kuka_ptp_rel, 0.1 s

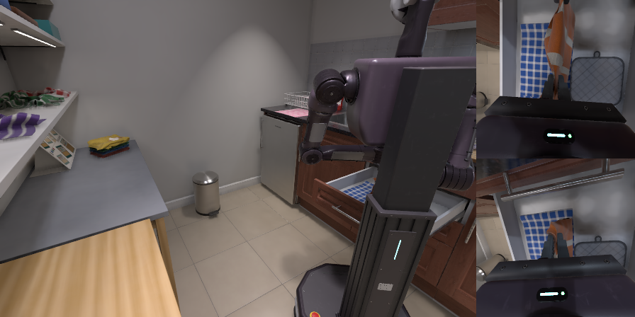R joints -22 -7 13 120 -9 -80 51, 388 -283 809, 29 -3 -96, -80 -55 -23, 6. L joints 19 7 -87 100 21 -80 10, 297 -154 810, 39 -20 -90, -80 -56 -22, 8. Torso joints 769. Base. Camera -802 436 1356, 91 12 -39, 12 -99 -2

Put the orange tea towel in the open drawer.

R: PTP_REL {A1 -0.07, A2 0.02, A3 0.00, A4 -0.16, A5 0.02, A6 0.23, A7 -0.01}
R: GRIP(5.1)
L: PTP_REL {A1 -0.06, A2 0.00, A3 0.05, A4 -0.12, A5 -0.04, A6 0.13, A7 -0.02}
L: GRIP(5.6)
